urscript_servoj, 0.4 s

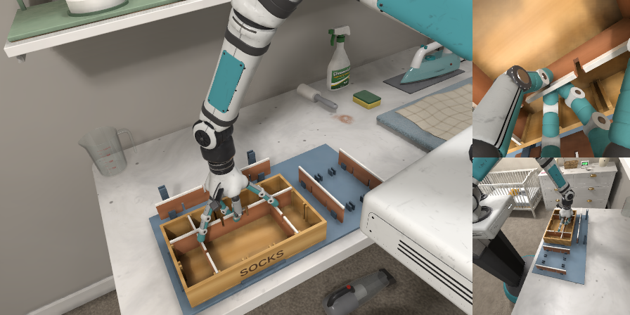R joints -29 53 99 5 33 31, 500 261 79, -10 0 -100, 99 -11 -10, 4, tips 0 -10 147, 103 -34 137, 7 8 148, -6 7 148, -104 -34 137. Torso joints 798. Camera -40 501 712, 71 -36 -61, -53 -84 -13
servoj([-0.5108, 0.9184, 1.7293, 0.0898, 0.5794, 0.5447])
rq_move(248)
set_thumb([0.000, -0.010, 0.147])
set_index([0.103, -0.034, 0.137])
set_middle([0.007, 0.008, 0.148])
set_ring([-0.006, 0.007, 0.148])
set_little([-0.104, -0.034, 0.137])
set_torso([0.798])

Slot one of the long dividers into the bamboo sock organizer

servoj([-0.5116, 0.9290, 1.7238, 0.0914, 0.5733, 0.5443])
rq_move(249)
set_thumb([0.000, -0.011, 0.147])
set_middle([0.007, 0.009, 0.148])
set_ring([-0.006, 0.008, 0.148])
